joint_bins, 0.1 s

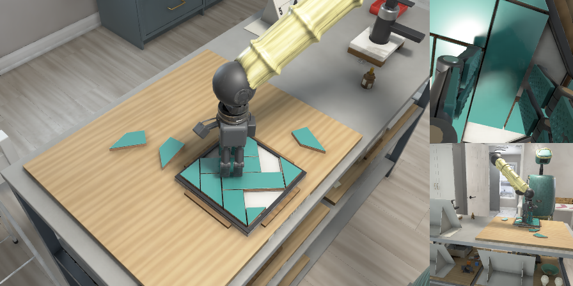R joints 132 26 40 117 -62 -52 18, 639 -88 920, -1 0 -100, 72 -69 0, 54. Torso joints 587. Base. Camera 244 398 1675, 45 -49 -74, -72 -69 2

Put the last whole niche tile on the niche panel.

128 128 128 128 128 128 128 127 128 128 128 128
